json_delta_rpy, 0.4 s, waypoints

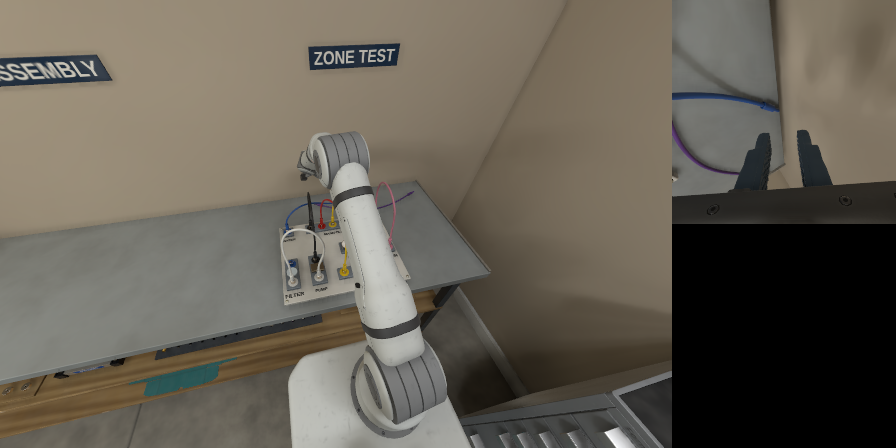R 797 -66 106, 40 -60 -69, 87 4 48, 24. Base. Head -13 46. Camera 2 132 675, 68 -16 -72, -22 -97 0

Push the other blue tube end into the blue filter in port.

{"arm": {"position": {"x": 4.7, "y": -31.8, "z": -19.4}, "rotation": {"roll": -7.9, "pitch": 16.2, "yaw": 23.9}}, "base": {"forward": 0.2, "left": 0.0, "turn_left": 0.0}}
